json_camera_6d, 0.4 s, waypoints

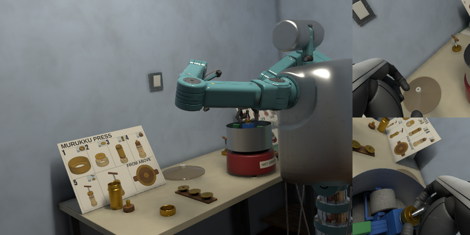R 339 28 1699, 10 99 13, -99 9 9, 13, tips 16 27 106, 17 66 108, 7 45 63. L 112 -24 1530, 33 91 25, 44 8 -89, 25, tips 16 -19 106, 16 -75 108, 6 -43 74. Base. Camera 528, -10 -99 -14
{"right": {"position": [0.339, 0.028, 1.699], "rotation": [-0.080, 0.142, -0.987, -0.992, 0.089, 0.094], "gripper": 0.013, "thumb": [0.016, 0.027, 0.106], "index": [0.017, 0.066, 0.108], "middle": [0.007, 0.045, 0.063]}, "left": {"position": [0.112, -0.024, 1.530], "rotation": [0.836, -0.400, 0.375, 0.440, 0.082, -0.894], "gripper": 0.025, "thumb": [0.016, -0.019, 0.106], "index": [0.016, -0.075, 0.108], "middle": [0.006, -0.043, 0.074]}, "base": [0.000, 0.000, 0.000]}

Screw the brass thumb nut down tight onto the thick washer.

{"right": {"position": [0.341, 0.028, 1.697], "rotation": [-0.797, 0.160, -0.583, -0.596, -0.053, 0.801], "gripper": 0.000, "thumb": [0.018, 0.030, 0.105], "index": [0.019, 0.059, 0.105], "middle": [0.007, 0.045, 0.063]}, "left": {"position": [0.112, -0.025, 1.529], "rotation": [0.836, -0.400, 0.374, 0.440, 0.083, -0.894], "gripper": 0.025, "thumb": [0.016, -0.019, 0.106], "index": [0.016, -0.075, 0.108], "middle": [0.006, -0.043, 0.074]}, "base": [0.000, 0.000, 0.000]}
